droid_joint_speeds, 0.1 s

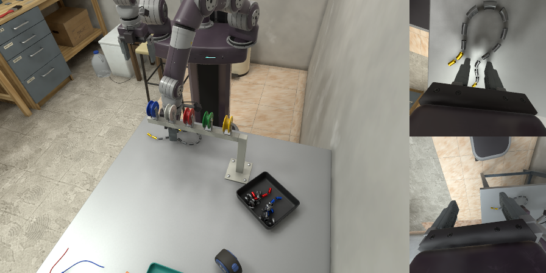R joints -4 -8 10 133 0 44 4, 294 -174 234, 0 0 -100, 0 100 0, 94. L joints -24 49 13 87 9 28 -65, 474 -13 23, 2 -9 -100, 99 14 1, 34. Torso joints 686. Camera 1099 275 742, -65 -17 -74, -21 98 -4

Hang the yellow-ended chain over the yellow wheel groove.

[0.00, 0.00, 0.00, 0.00, 0.00, 0.00, 0.00, 0.00, 0.01, 0.07, 0.02, -0.04, 0.02, -0.05, -0.03, 0.63, 0.000]
